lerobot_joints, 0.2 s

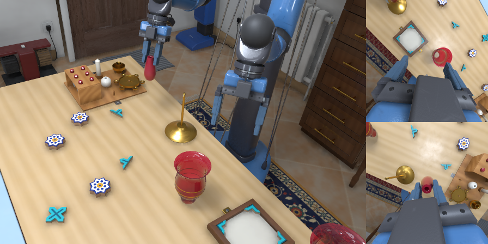R joints -29 3 110 2 -93 -6, 460 1 243, 28 19 -94, 58 -82 1, 31. L joints 30 13 111 -4 -104 9, 485 464 314, 26 22 -94, 64 -77 0, 94. Torso joints 815. Base. Camera 972 897 843, -46 -61 -64, -83 55 7
{"right_j1.pos": -28.7, "right_j2.pos": 2.9, "right_j3.pos": 110.3, "right_j4.pos": 1.9, "right_j5.pos": -93.3, "right_j6.pos": -6.3, "right_grip.pos": 33, "left_j1.pos": 29.9, "left_j2.pos": 12.6, "left_j3.pos": 111.4, "left_j4.pos": -3.6, "left_j5.pos": -104.1, "left_j6.pos": 8.7, "left_grip.pos": 100, "t1.pos": 815.4, "forward.pos": 0.0, "left.pos": 0.0, "turn_left.pos": 0.0}

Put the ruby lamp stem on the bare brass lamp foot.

{"right_j1.pos": -34.3, "right_j2.pos": 5.5, "right_j3.pos": 111.1, "right_j4.pos": 2.8, "right_j5.pos": -96.9, "right_j6.pos": -7.3, "right_grip.pos": 28, "left_j1.pos": 29.9, "left_j2.pos": 12.6, "left_j3.pos": 111.4, "left_j4.pos": -3.6, "left_j5.pos": -104.0, "left_j6.pos": 8.7, "left_grip.pos": 100, "t1.pos": 815.4, "forward.pos": 0.0, "left.pos": 0.0, "turn_left.pos": 0.0}
